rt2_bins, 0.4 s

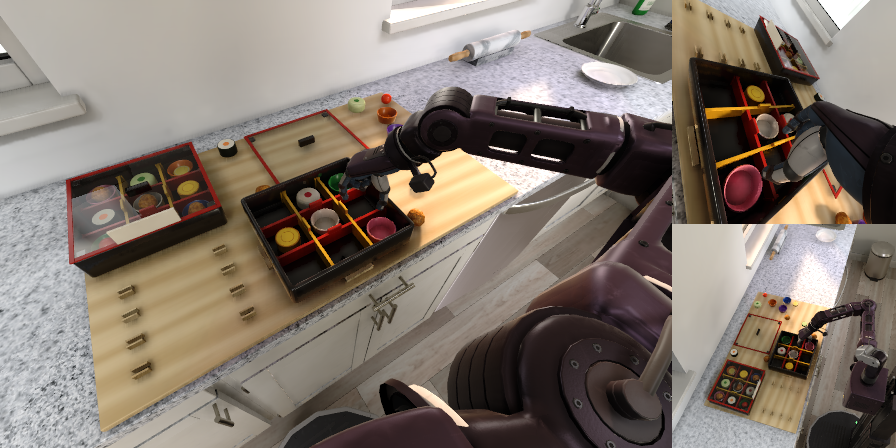R 402 -275 1025, 1 0 -100, 79 61 1, 35, tips 13 6 105, 13 72 105, 5 36 62, -8 34 55, -18 33 50. Base. Camera 114 -43 1418, 53 -32 -79, -52 -85 0

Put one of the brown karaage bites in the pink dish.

0 104 61 125 129 127 115 143 128 128 128 128 128 128 128 128 128 128 128 128 128 128 128 128 128 128
